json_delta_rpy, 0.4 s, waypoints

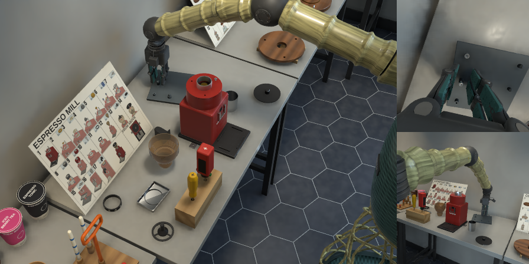R 966 -479 39, 0 0 -100, -100 8 0, 29. Base. Camera 485 972 1452, 14 -64 -75, -98 -21 0

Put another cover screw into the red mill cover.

{"arm": {"position": {"x": 0.2, "y": -0.5, "z": 0.0}, "grip": 0.00}, "base": {"forward": 0.1, "left": 0.0, "turn_left": 0.0}}
